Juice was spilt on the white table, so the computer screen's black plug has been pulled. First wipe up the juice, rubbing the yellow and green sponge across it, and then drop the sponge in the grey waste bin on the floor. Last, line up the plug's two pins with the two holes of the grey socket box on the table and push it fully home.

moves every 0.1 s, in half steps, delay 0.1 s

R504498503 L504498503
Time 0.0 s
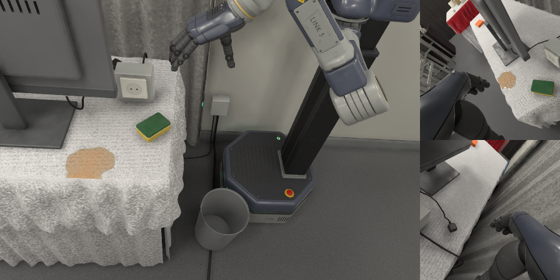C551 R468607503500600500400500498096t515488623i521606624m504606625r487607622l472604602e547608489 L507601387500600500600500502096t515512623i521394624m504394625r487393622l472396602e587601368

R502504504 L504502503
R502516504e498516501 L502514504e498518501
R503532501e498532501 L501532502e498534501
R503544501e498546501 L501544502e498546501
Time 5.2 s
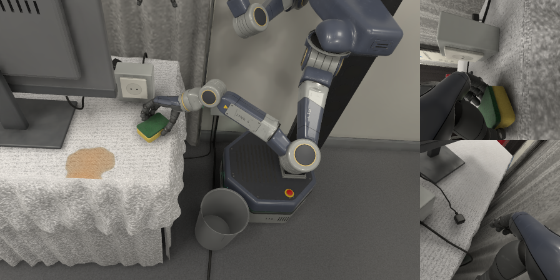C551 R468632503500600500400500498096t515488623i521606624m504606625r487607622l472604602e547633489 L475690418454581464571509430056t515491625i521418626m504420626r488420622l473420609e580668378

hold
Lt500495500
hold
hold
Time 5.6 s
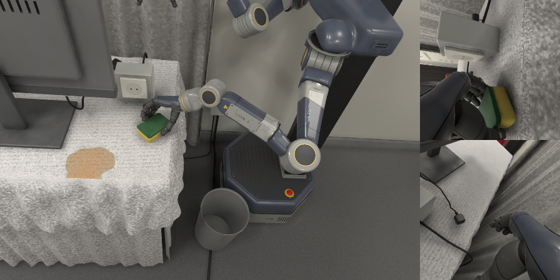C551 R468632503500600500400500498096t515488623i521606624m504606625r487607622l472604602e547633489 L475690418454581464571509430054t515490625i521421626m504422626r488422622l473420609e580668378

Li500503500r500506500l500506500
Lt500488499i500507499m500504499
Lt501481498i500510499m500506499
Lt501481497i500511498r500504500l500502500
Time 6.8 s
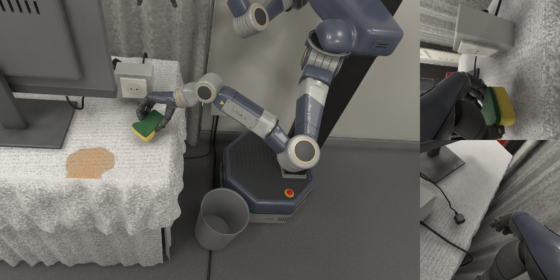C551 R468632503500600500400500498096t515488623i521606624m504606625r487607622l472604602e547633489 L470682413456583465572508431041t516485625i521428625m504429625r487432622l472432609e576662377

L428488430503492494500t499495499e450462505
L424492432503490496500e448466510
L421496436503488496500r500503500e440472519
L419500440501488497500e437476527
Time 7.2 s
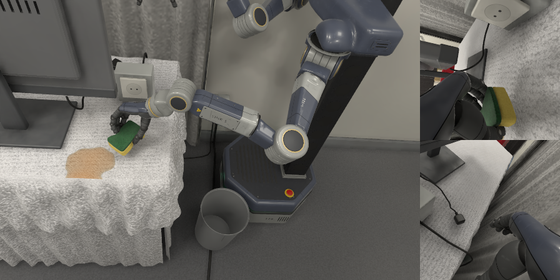C551 R467632503500600500400500498096t515488623i521606624m504606625r487607622l472604602e547633489 L454680397463586464577507437043t516487625i521428626m504429625r487433622l472433609e566654377

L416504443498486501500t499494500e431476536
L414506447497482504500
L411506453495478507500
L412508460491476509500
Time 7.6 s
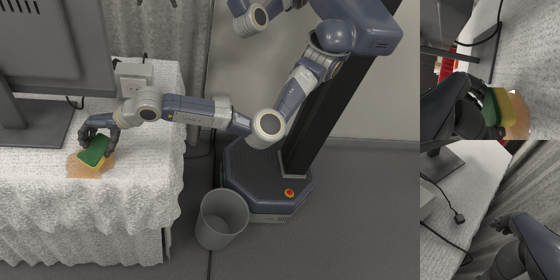C551 R468632503500600500400500498096t515488623i521606624m504606625r487607622l472604602e547633489 L433682383468586459585507448045t516488625i521428626m504429625r487433622l472433609e547648388

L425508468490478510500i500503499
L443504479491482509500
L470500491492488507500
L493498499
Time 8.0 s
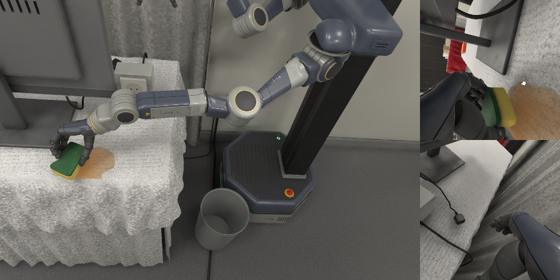C551 R467632503500600500400500498096t515488623i521606624m504606625r487607622l472604602e547633489 L420683378470582452591509459045t516488625i521428625m504429625r487433622l472433609e536644400

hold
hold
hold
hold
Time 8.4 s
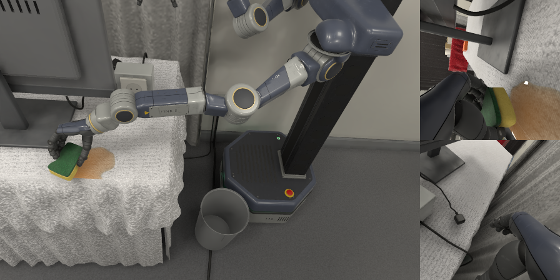C551 R468632503500600500400500498096t515488623i521606624m504606625r487607622l472604602e547633489 L419683377470581450591509460045t516488625i521428625m504429625r487433622l472433609e535644401

L505498504
L507498505
hold
hold
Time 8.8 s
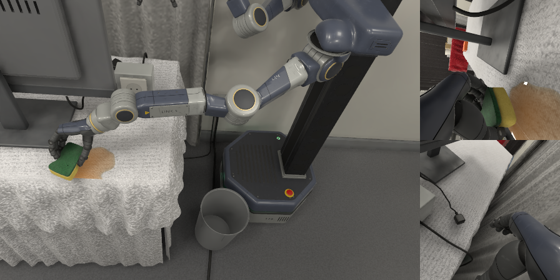C551 R468632503500600500400500498096t515488623i521606624m504606625r487607622l472604602e547633489 L420683378470581450591509460045t516488625i521428625m504429625r487433622l472433609e535644401

hold
L501512502496502500500
L499526503494502501500
L501532502494502501500
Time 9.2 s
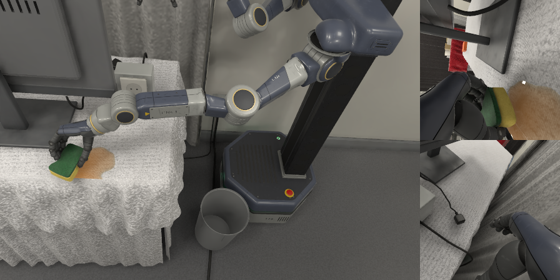C551 R468632503500600500400500498096t515488623i521606624m504606625r487607622l472604602e547633489 L419685377469580449591509459045t516488625i521428625m504429625r487433622l472433609e535644401

L504530500494502501500
L515516499495498503500
L528502501498494501500
L535502501500492500500e524502464
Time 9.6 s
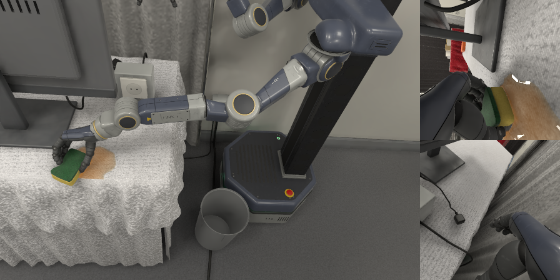C551 R467632503500600500400500498096t515488623i521606624m504606625r487607622l472604602e547633489 L421690377468578445591508459044t515487625i521427625m504429625r487433622l472433609e536648400

L535502501500492500500
L534500500500492500500m500502500
L534500500502492499500
L532500501501490497500
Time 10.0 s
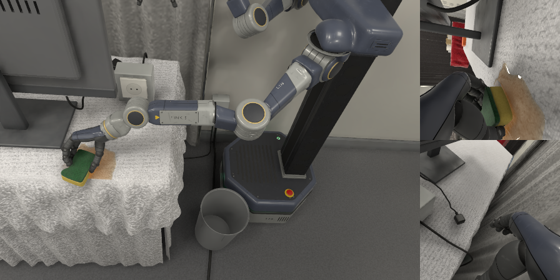C551 R468632503500600500400500498096t515488623i521606624m504606625r487607622l472604602e547633489 L427690377471578444593509465044t515487625i521427625m504428626r487433622l472433609e543649393

L532500501499490498500
L532500501500492500500
L531498499500492500500
L531498499499490498500
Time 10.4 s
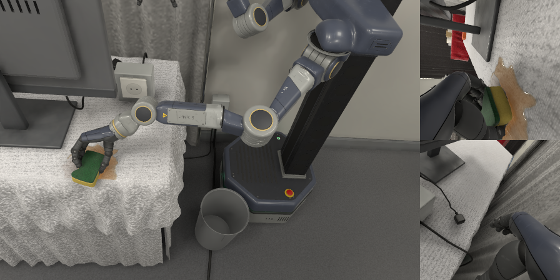C551 R468632503500600500400500498096t515488623i521606624m504606625r487607622l472604602e547633489 L434690377475578442595509471044t515487625i521427625m504428626r487433622l472433609e548650388

L532500501499490498500
L530500504502492499500
L526500511502494499500
L518500520
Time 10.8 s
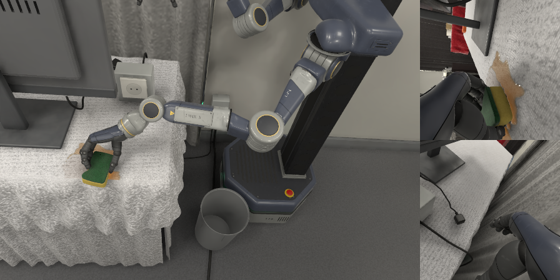C551 R468632503500600500400500498096t515488623i521606624m504606625r487607622l472604602e547633489 L440690377479578441597508477044t515487625i521427625m504428626r487433622l472433609e552652385

L509498529
L502498533e491494505
L499500535500502500500
L496498539500504500500
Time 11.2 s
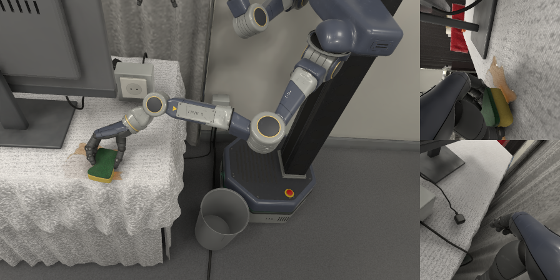C551 R468632503500600500400500498096t515488623i521606624m504606625r487607622l472604602e547633489 L441691382480578441597508478044t514487625i521427625m504429626r487433622l472433609e552652385

L496498539500504500500
L492498536500504500500
L490498533500506500500
L483498527500508500500
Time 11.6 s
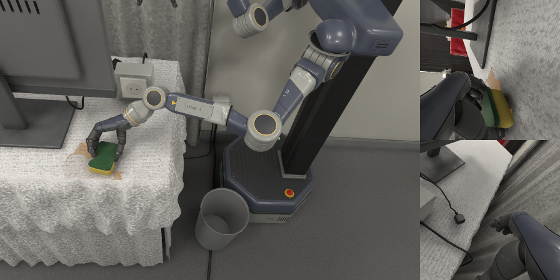C551 R468632503500600500400500498096t515488623i521606624m504606625r487607622l472604602e547633489 L440691388479578441597508476044t514488625i521428625m504429626r487433622l472433609e551652386

L477498520501510502500
L474496514501510502500
L472496511500510500500
L471498509500510500500
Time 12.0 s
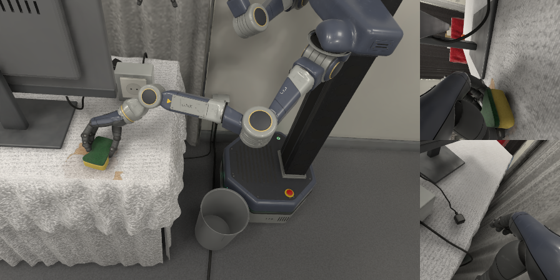C551 R468632503500600500400500498096t515488623i521606624m504606625r487607622l472604602e547633489 L434690391475578443595508468045t515489625i521429625m504429626r487433622l472433609e547651390

L473498508500510500500
L474498507499510503500
L474498507499510503500
L475500509500510500500
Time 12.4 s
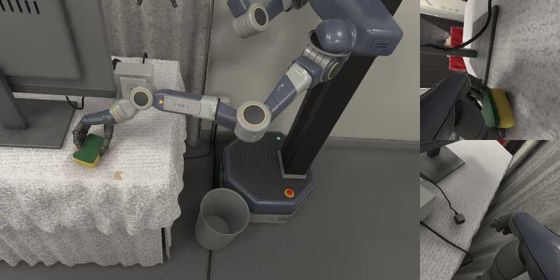C551 R468632503500600500400500498096t515488623i521606624m504606625r487607622l472604602e547633489 L429691393471578445592508462045t515489625i521429625m504429626r487433622l472433609e544650392

L474498507500510500500
L473498505500510500500
L475498500500510500500
L483498489
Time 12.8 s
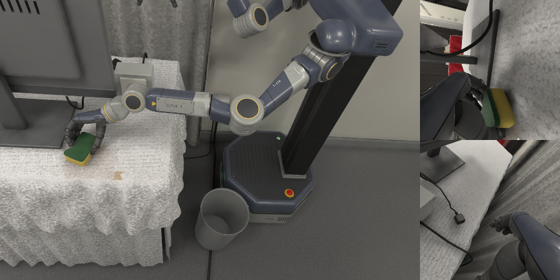C551 R468632503500600500400500498096t515488623i521606624m504606625r487607622l472604602e547633489 L422690394467578447589507455045t515489625i521429625m504429626r487433622l472433609e539649397

L490500478
L498500471
L500500470499498503500
L501500468499496503500
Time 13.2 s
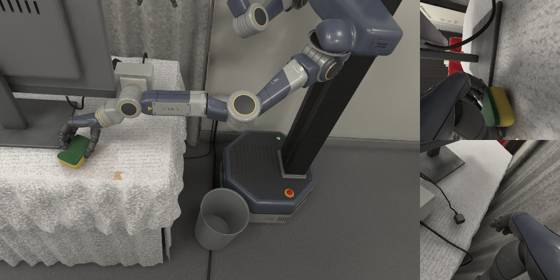C551 R468632504500600500400500498096t515488623i521606624m504606625r487607622l472604602e547633489 L420690389466578448588508454044t516488625i521428625m504429626r487433622l472433609e537649400

L502500470500496500500
L501498472
L502500471500498500500
L504500470500496500500
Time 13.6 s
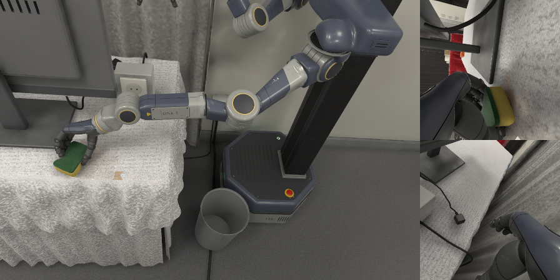C551 R468632503500600500400500498096t515488623i521606624m504606625r487607622l472604602e547633489 L419690383467578447589508456044t516488625i521428625m504429626r487433622l472433609e536648400

L508498473500494500500
L517498481500494500500e510494485
L528500489498492501500
L534500495500492500500
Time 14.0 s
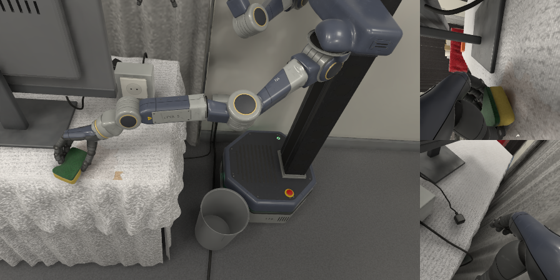C551 R467632503500600500400500498096t515488623i521606624m504606625r487607622l472604602e547633489 L421690377469578446591508460044t516487625i521427625m504429626r487433622l472433609e537647399

L532500501500492500500
L532500501500492500500
L532500501500492500500
L532500501499492498500
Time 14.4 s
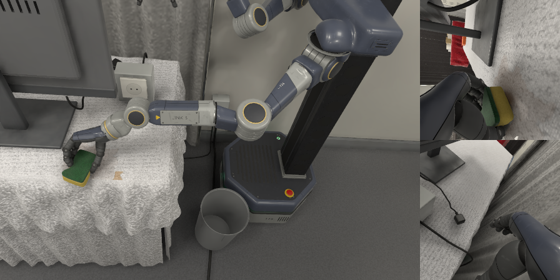C551 R468632503500600500400500498096t515488623i521606624m504606625r487607622l472604602e547633489 L428690376472578444593509465044t515487625i521427625m504429626r487433622l472433609e543648392

L531498503499492498500
L531498503502494499500
L532500501500494500500
L532500501500494500500
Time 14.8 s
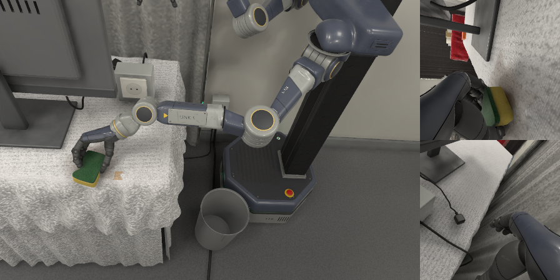C551 R468632503500600500400500498096t515488623i521606624m504606625r487607622l472604602e547633489 L435690376475578442595508471044t515487625i521427625m504429626r487433622l472433609e550650387

L530498502500494500500e516500487
L530498502499494498500
L532498501499492498500
L530500502500494500500
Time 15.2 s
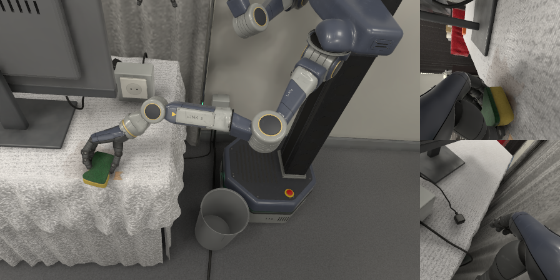C551 R468632503500600500400500498096t515488623i521606624m504606625r487607622l472604602e547633489 L442690376479578441597508476044t515487625i521427625m504429626r487433622l472433609e554651383

L530496502500494500500
L530478502
L530458502500498500500
L529442502500498500500
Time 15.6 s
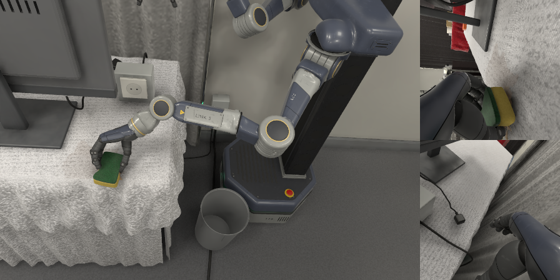C551 R467632503500600500400500498096t515488623i521606624m504606625r487607622l472604602e547633489 L447688376480578440597508478044t516487625i521427625m504429626r487433622l472433609e558651381

L525442504e510470485
L515460503
hold
hold
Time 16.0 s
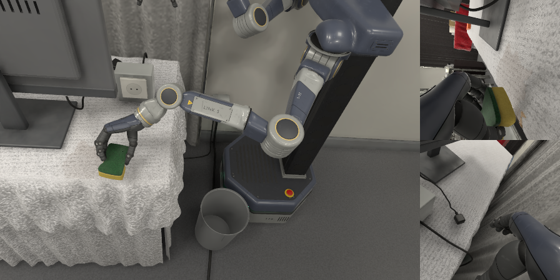C551 R468632503500600500400500498096t515488623i521606624m504606625r487607622l472604602e547633489 L452678376481578440597508479044t516487625i521427625m504429626r487433622l472433609e561647378

hold
hold
hold
L501496502
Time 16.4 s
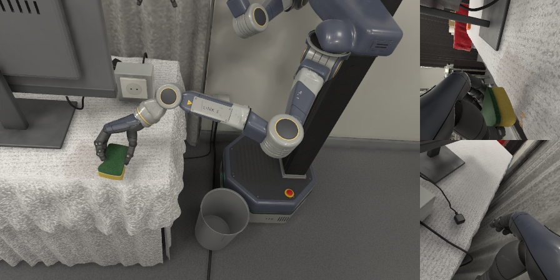C551 R468632503500600500400500498096t515488623i521606624m504606625r487607622l472604602e547633489 L451679376481578440597508479044t516487625i521427625m504429626r487433622l472433609e561646378

hold
hold
hold
L494524510
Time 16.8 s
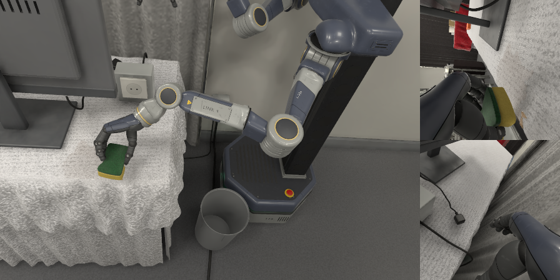C551 R468632503500600500400500498096t515488623i521606624m504606625r487607622l472604602e547633489 L451678376481578440597508479044t516487625i521427625m504429626r487433622l472433609e561646378

L488548520
L491550516
L498538508
L508526502501502502500
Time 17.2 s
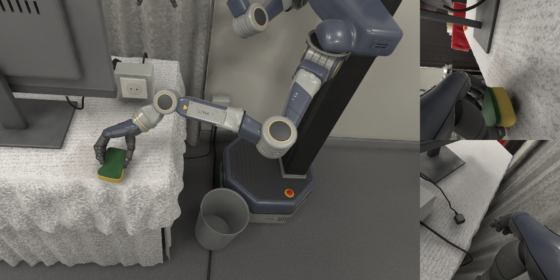C551 R467632503500600500400500498096t515488623i521606624m504606625r487607622l472604602e547633489 L449687379481578440598508479044t516487625i521427625m504429626r487433622l472433609e559651380

L516514500
L520506498
L523504496
L524502494e516498491
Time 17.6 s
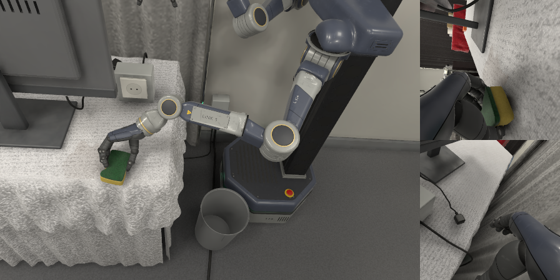C551 R468632503500600500400500498096t515488623i521606624m504606625r487607622l472604602e547633489 L451690379479578441597509478044t515486625i521427625m504428626r487433622l472433609e561654380

L526500493
L527500495
L528498496
L529484495
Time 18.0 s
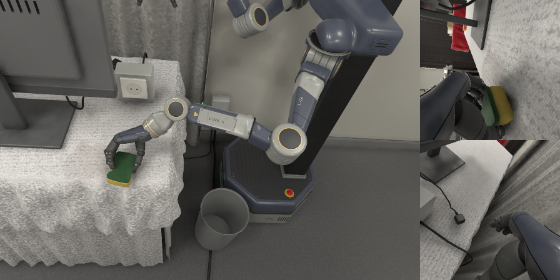C551 R468632503500600500400500498096t515488623i521606624m504606625r487607622l472604602e547633489 L456690377479578441597509478043t515486625i521427625m504428626r487433622l472433609e566654378

L531468499
L530454502
L531452503
L520468503
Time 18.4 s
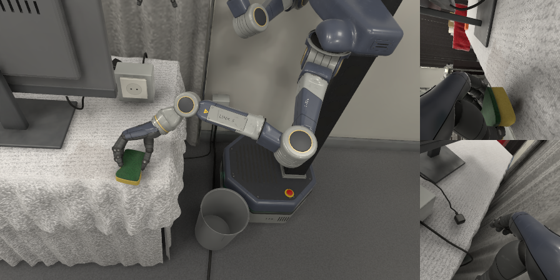C551 R468632503500600500400500498096t515488623i521606624m504606625r487607622l472604602e547633489 L463684377480578441597509478044t516487625i521427625m504429626r487433622l472433609e571653375

hold
hold
hold
L529494511500494500500e511494494
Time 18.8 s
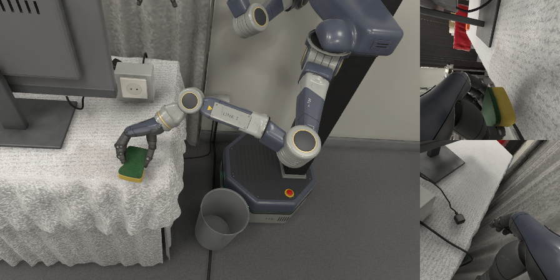C551 R467632503500600500400500498096t515488623i521606624m504606625r487607622l472604602e547633489 L464681377480578441597508478044t516487625i521427625m504429626r487433622l472433609e573651374

L559488520500490500500
L584486525500488500500
L600488528499484498500
L606496531499482498500e549512494
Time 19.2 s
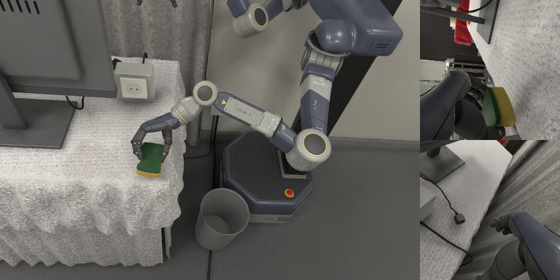C551 R468632503500600500400500498096t515488623i521606624m504606625r487607622l472604602e547633489 L478679381484578440599509486044t516487625i521427625m504429626r487433622l472433609e579652372

L605502534502482499500e548512496
L604512532504480498500e546520500
L604522532504478495500e540524503
L600534532506478494500e537530509
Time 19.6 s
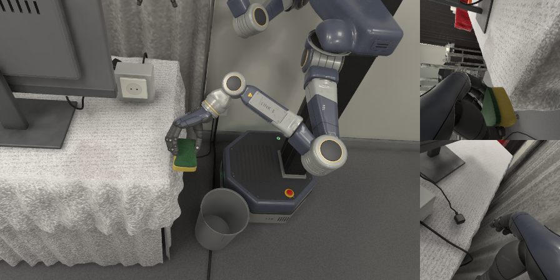C551 R468632503500600500400500498096t515488623i521606624m504606625r487607622l472604602e547633489 L504682388495579439600508502044t516487625i521427625m504429626r487433622l472433609e593657372

L592546531506478494500e535536513
L585558531506478494500e532540517
L578570530508476493500e531542519
L568580529508476493500e529542523
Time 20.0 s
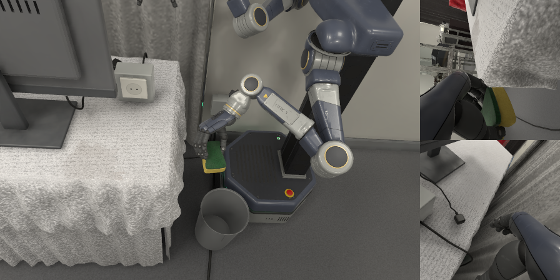C551 R468632503500600500400500498096t515488623i521606624m504606625r487607622l472604602e547633489 L521692394505582443599505516044t516487625i521427625m504429626r487433622l472433609e599663374

L558588527508478493500e527540524
L547594524508480493500
L540598524508482493500
L533600523510482492500e510532522
